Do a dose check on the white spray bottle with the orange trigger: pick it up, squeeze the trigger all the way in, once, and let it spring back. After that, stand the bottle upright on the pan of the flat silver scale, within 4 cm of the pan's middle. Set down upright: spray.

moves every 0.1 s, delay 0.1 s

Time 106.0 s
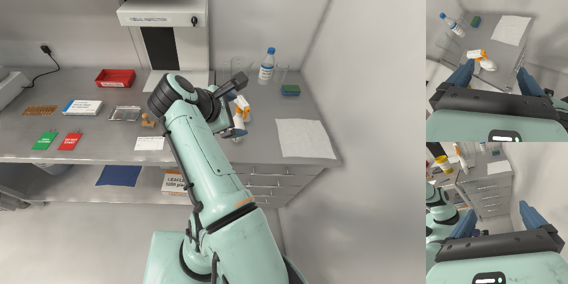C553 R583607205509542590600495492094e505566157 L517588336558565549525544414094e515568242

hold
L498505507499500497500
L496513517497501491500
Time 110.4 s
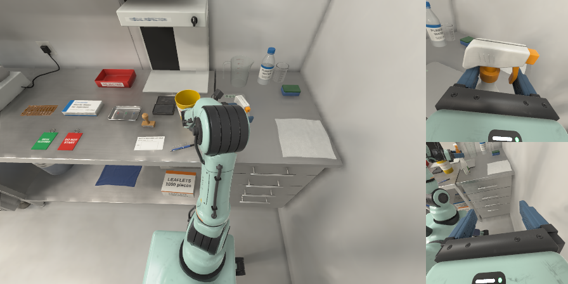C553 R583606205509542590600495492094e505566157 L535624378592521533534500406069e504565305

hold
L500500500500500500497
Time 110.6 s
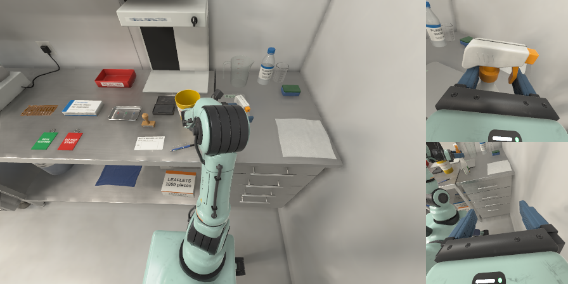C553 R583606205509542590600495492094e505566157 L535625378592521533534500406067e504565305

hold
hold
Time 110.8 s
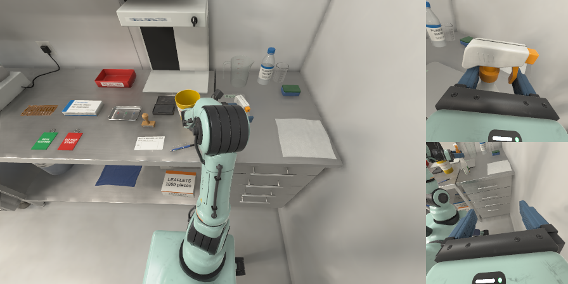C553 R583606205509542590600495492094e505566157 L535625378592521533534500406067e504565305

L500494500
L500487500501500500500
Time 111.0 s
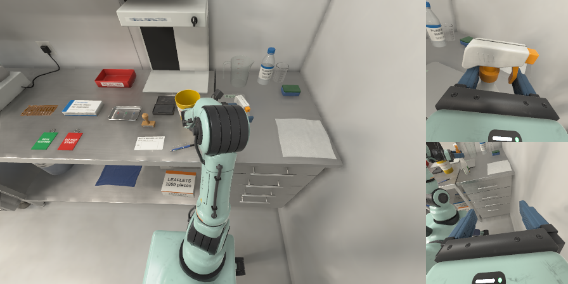C553 R583606205509542590600495492094e505566157 L535625378592521533534500406067e504565305

L500476500503500501500
L500467500507500503500
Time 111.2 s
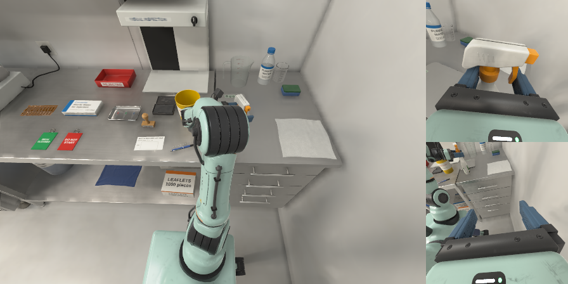C553 R583606205509542590600495492094e505566157 L535623378592521533534500406067e504565304

L500460500511500504500
L500458500513500505500
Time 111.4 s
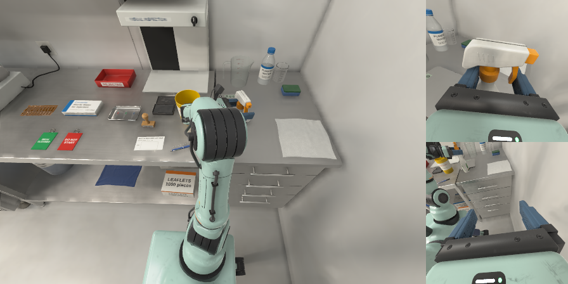C553 R583606205509542590600495492094e505566157 L535618378592521534534504406067e502564300

L499462500512500504500
L499469500510500503500
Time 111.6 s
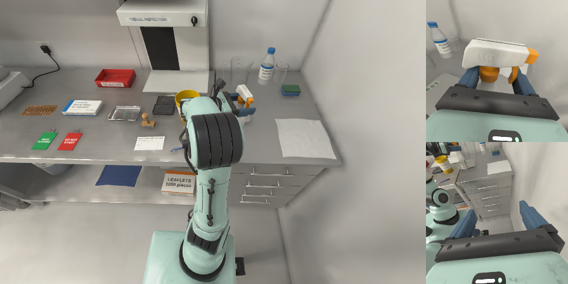C553 R583606205509542590600495492094e505566157 L535611378591521535534511407067e501562296

L499480500507500502500
hold
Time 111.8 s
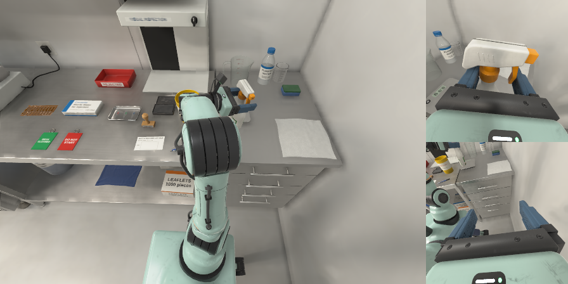C553 R583606205509542590600495492094e505566157 L535606378591521536533517407067e499561292

hold
hold
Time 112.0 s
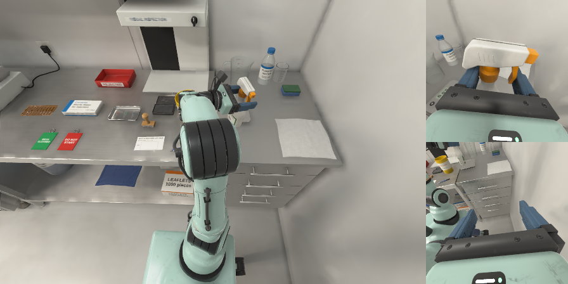C553 R583606205509542590600495492094e505566157 L535605378591520537533519408067e499561291

hold
L500499499500500500490
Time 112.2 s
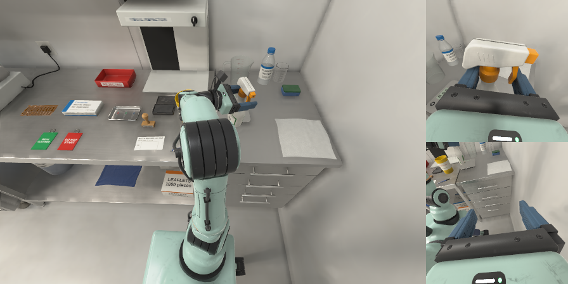C553 R583606205509542590600495492094e505566157 L535605378591520537533519408067e499561290

L500499500500500500490
L500499500500500500490
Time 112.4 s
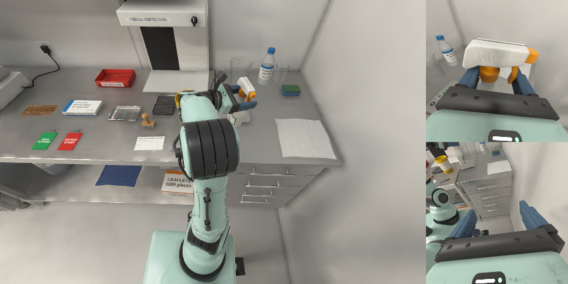C553 R583606205509542590600495492094e505566157 L535605378591520537533519408060e499561290

L500499500501500500490
L500499500501500500490
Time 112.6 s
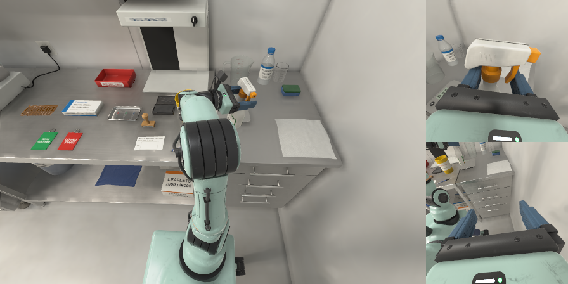C553 R583606205509542590600495492094e505566157 L535605378591520537533519408057e499561291

L500499499501500500490
L500499499500500500490
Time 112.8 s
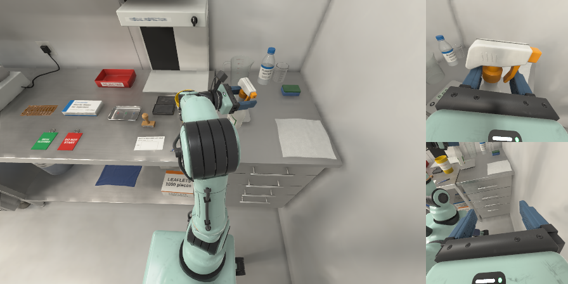C553 R583606205509542590600495492094e505566157 L535605378591520537533519408057e499561291

L500499499500500500490
hold
hold
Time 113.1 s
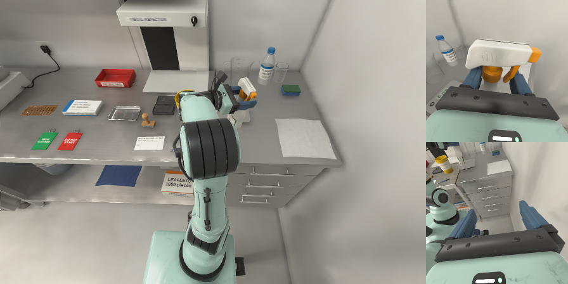C553 R583606205509542590600495492094e505566157 L535605378591520537533519408057e499561290

hold
hold
L499499500
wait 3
L500499500501500501509
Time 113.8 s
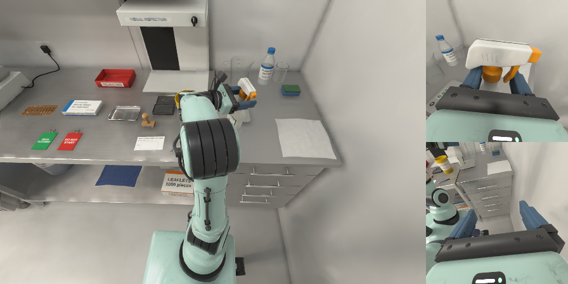C553 R583606205509542590600495492094e505566157 L535605378591520537533519408057e499561291

hold
L500499499500500501509
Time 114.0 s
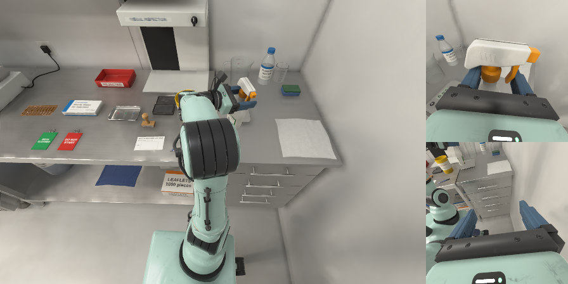C553 R583606205509542590600495492094e505566157 L535605378591520537533519408060e499561291

L500499499500500500500
L500499499500500500509
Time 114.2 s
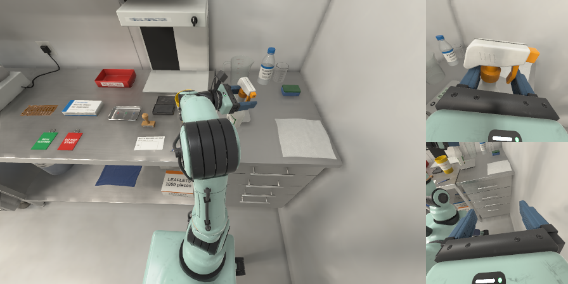C553 R583606205509542590600495492094e505566157 L535605378591521537533519408063e499561290

hold
L500499500501500500509
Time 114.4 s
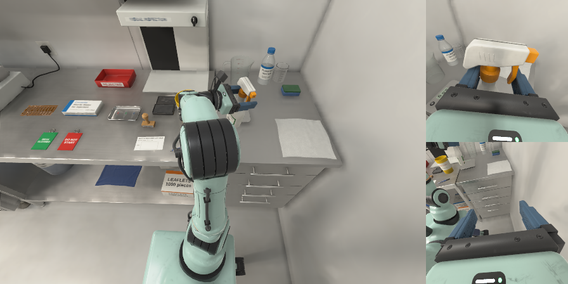C553 R583606205509542590600495492094e505566157 L535605378591521537533519408065e499561290

hold
L500498500500500500509
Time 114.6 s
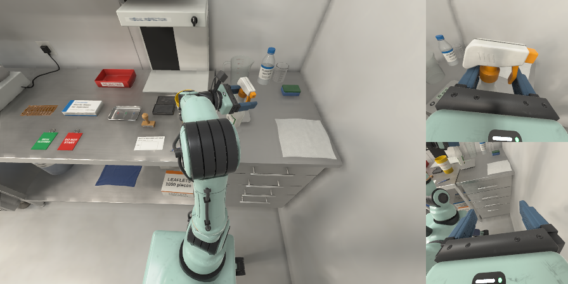C553 R583606205509542590600495492094e505566157 L535605378591520537533519408066e499561290

hold
L500499499500500500509
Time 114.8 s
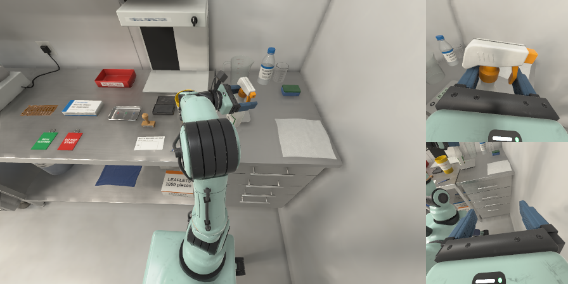C553 R583606205509542590600495492094e505566157 L535605378591520537533519408068e499561290

L500499499
L500500499
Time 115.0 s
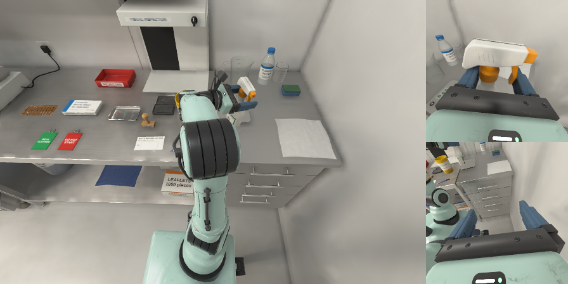C553 R583606205509542590600495492094e505566157 L535605378591520537533519408068e499561290

L499499500
L499499501501500500507
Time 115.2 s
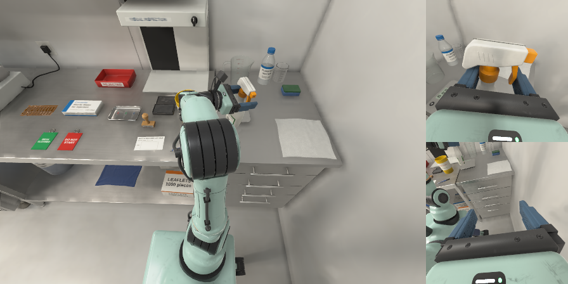C553 R583606205509542590600495492094e505566157 L535605378591520537534519408068e498561290

L500499504
L500499509
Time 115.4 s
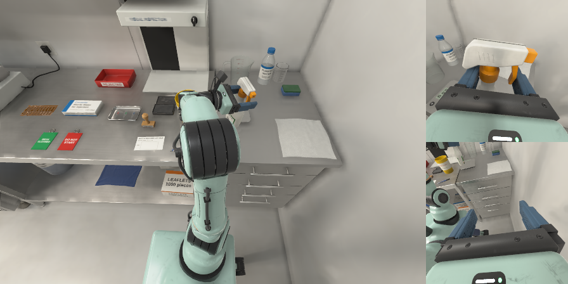C553 R583606205509542590600495492094e505566157 L535605378591520537534519408067e499561291

L500500517500500501500
L500500525499500500500
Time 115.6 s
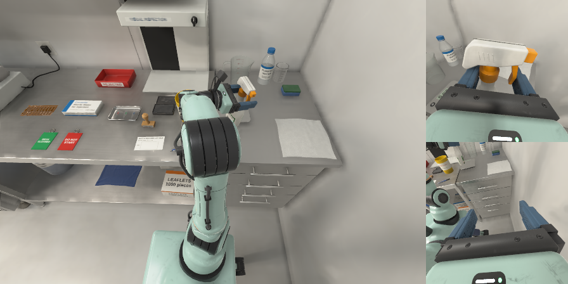C553 R583606205509542590600495492094e505566157 L535605379591520537533519408067e499561292

L500501534498500500500
L500501542496500498500
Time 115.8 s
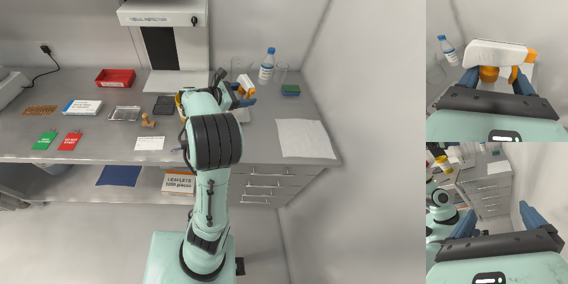C553 R583606205509542590600495492094e505566157 L535605384591521537533518407067e500562295

L500502549495500498500
L501502553494500497500
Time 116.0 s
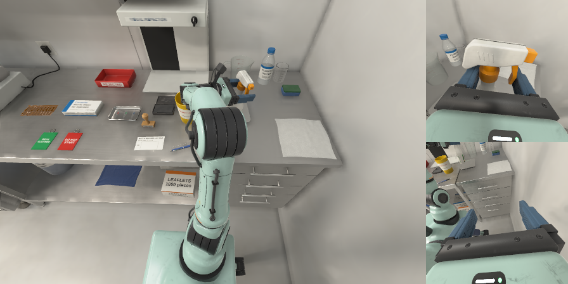C553 R583606205509542590600495492094e505566157 L535605390591521536533516407067e503564301

L501502555494500498500
L500503554494499498500
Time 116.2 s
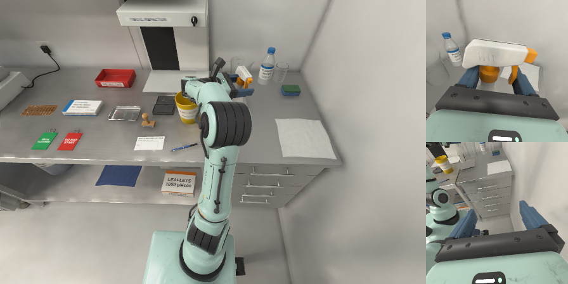C553 R583606205509542590600495492094e505566157 L535606399591521535533512406067e506568310

L500507551494499498500
L500512546495499497500
